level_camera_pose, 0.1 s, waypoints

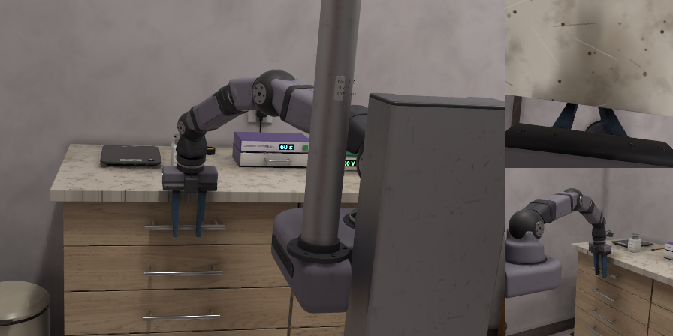R -130 529 1474, -2 99 13, 98 0 19, 46. Camera 552, 1 24 97, 100 -6 0
R468632618498599513598500519046

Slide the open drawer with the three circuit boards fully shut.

R470628608498599513598500518046
